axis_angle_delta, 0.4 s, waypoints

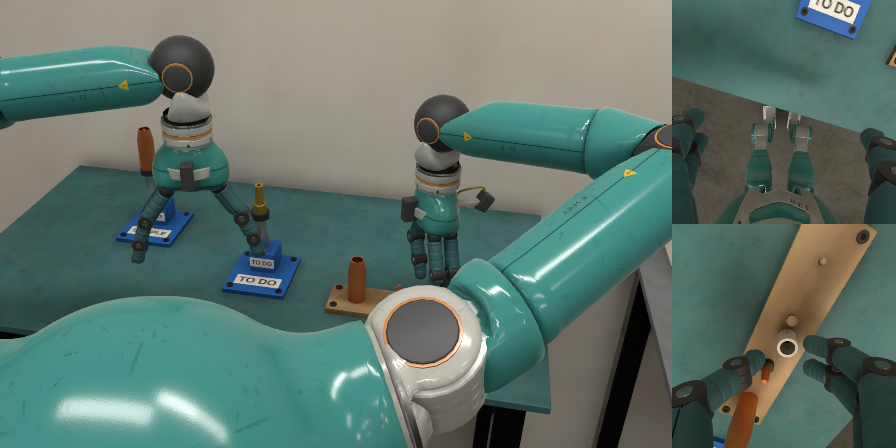R 460 -303 902, -1 1 -100, -97 -26 0, 32, tips 0 -25 145, 12 24 147, -12 24 147. L 409 6 993, 0 0 -100, 0 -100 0, 126, tips 0 75 145, 12 -74 147, -12 -74 147. Base. Camera -417 -122 1502, 86 -5 -50, -5 -100 1

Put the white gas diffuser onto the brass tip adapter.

right position: -0.1 -0.1 -2.1; rotation: 0.01 0.01 -1.00 1.0; gripper: 1.5; thumb: 0.0 0.9 0.0; index: 0.0 -0.9 0.0; middle: 0.0 -1.0 0.0
left position: 0.0 0.0 0.0
base: 0.0 0.0 0.0
